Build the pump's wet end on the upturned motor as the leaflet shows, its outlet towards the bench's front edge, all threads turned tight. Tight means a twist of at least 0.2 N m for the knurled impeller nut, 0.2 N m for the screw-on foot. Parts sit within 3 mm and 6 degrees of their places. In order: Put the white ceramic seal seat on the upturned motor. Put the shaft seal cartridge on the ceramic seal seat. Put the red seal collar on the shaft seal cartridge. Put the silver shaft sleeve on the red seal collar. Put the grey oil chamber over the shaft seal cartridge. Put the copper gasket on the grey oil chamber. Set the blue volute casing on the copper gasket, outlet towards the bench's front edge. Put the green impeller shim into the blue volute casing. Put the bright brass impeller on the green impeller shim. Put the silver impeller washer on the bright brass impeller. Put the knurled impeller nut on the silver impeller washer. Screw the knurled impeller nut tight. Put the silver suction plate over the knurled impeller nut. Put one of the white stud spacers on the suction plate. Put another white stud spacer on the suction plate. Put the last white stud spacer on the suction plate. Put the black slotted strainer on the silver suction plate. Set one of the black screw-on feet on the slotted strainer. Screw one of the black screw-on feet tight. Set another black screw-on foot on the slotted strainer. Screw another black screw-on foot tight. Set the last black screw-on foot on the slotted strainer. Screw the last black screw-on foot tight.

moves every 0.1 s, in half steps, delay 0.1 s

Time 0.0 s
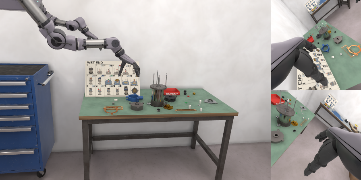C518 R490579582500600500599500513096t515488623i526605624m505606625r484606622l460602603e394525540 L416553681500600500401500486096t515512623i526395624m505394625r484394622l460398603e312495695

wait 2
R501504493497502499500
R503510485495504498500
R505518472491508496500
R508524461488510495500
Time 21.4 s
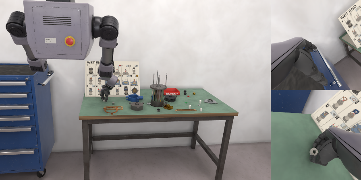C518 R440659677501600499438501579027t515525624i522568625m505567625r489540566l473538560e453575587 L329560665500600500505500400096t515512623i526395624m505394625r484394622l460398603e345570588

Rt500499500i499494500m500495500
Rm500500499
Rt500506499i500497499m500498499r500500499
Rt501512498i500497499m500497499r500500497l500500497
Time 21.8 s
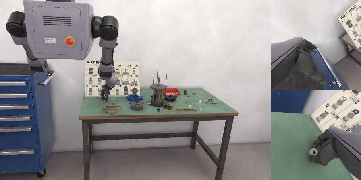C518 R440659677501600499438501579025t515524624i522563626m505564625r489540566l473538560e453575587 L329560665500600500505500400096t515512623i526395624m505394625r484394622l460398603e345570588

Rt501512498m500496499
Ri500496499m500495498r500500497
Rt501509498i500495498r500500497l500500498
Rr500500497l500500498
Rr500500497l500500498
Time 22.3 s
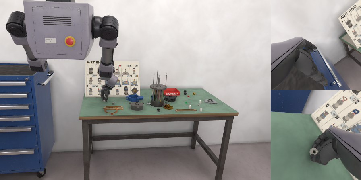C518 R440659677501600499438501579022t515527624i522564625m505564625r489540562l473538556e453575587 L330560665500600500505500400096t515512623i526395624m505394625r484394622l460398603e345570588

R501500497
R501492497r500501497l500501498
R500482500500502500500
R501464502501504502500
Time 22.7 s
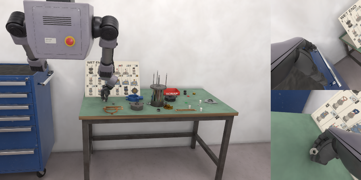C518 R440659676501600499438502579022t515527624i522564625m505564625r489540559l473538554e453576587 L330560665500600500505500400096t515512623i526395624m505394625r484394622l460398603e345570588

R506450499501510502500i500496499r500501498l500501498
R520438496503522501500
R537436493501532502500
R555436493500536500500
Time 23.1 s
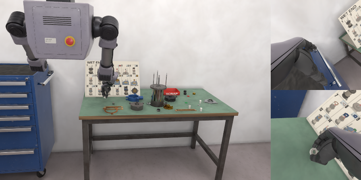C518 R442649676501600500445500583022t515527624i522564625m505564625r488542556l472539552e453581580 L330560665500600500505500400096t515512623i526395624m505394625r484394622l460398603e345570588

R568438495500538500500
R578438496500540500500
R579440495500540500500
R580440497499538498500
